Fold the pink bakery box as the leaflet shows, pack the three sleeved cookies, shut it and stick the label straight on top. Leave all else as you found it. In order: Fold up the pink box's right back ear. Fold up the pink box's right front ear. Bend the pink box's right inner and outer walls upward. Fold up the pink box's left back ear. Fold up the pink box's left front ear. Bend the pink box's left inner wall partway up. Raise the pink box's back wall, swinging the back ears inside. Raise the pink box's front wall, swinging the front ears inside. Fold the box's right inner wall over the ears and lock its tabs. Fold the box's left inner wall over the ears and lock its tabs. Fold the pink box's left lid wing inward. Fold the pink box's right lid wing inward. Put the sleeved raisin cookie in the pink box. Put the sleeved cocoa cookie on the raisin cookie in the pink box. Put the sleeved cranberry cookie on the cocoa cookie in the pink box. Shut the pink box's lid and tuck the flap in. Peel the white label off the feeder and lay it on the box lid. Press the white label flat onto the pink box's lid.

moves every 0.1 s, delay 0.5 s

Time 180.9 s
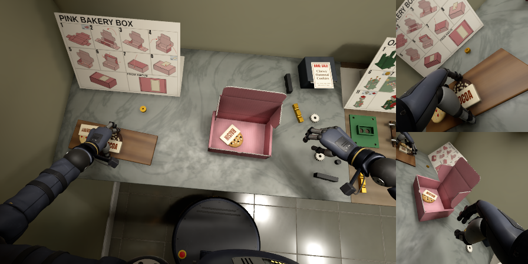C575 R594694295484597520441474576022t515528625i524565625m506565625r490540566l479540559e667646207 L418730302500600500482500402096t515510623i523398626m506396625r490460566l479461560e395627223

L500501499t500496500i501497499m500506501
Lt500496500i501497498m500505500
Lt500495500i501492498m500505500
Lm500505500
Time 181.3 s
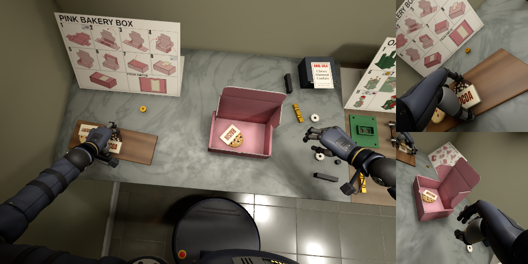C575 R594694295484597520441474576022t515528625i524565625m506565625r490540566l479540559e667646207 L418730302500600500482500402087t515504625i523403627m506400625r490460566l479461560e395628223

Lt500498500i500495499m500501500
Lt500494500i500501500m500504500r500500498l500500498
Lt500489500i499504501m500507500r500500497
Lt500490501i500504501r500500497l501500497
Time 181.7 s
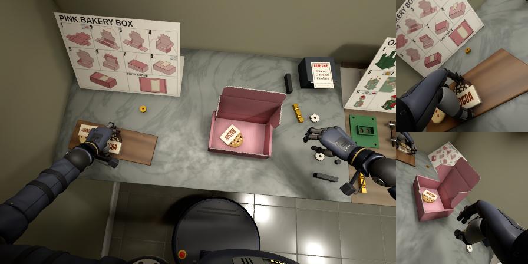C575 R594694295484597520441474576022t515528625i524565625m506565625r490540566l479540559e667646207 L418730302500600500482500402080t515499624i524404627m506404625r490460566l479461560e395627223

Lt499489500i500505501m500510500r500500497
Lr500500497l501499497
Lm500511500r500500497
Lr500500497l500500498
